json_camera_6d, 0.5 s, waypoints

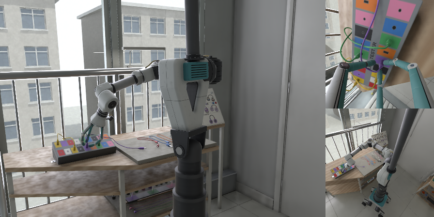R -409 188 1475, -48 79 39, 26 55 -79, 24, tips 0 -19 200, 16 9 199, -15 9 200. Base. Camera 533, -1 -98 -18
{"arm": {"position": [-0.409, 0.188, 1.475], "rotation": [0.839, 0.281, 0.465, 0.255, 0.552, -0.794], "gripper": 0.024, "thumb": [0.000, -0.019, 0.200], "index": [0.016, 0.009, 0.199], "middle": [-0.015, 0.009, 0.200]}, "base": [0.000, 0.000, 0.000]}

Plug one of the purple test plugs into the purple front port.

{"arm": {"position": [-0.394, 0.136, 1.455], "rotation": [0.926, 0.025, 0.377, 0.336, 0.404, -0.851], "gripper": 0.027, "thumb": [0.000, -0.021, 0.200], "index": [0.017, 0.010, 0.199], "middle": [-0.017, 0.010, 0.200]}, "base": [0.000, 0.000, 0.000]}
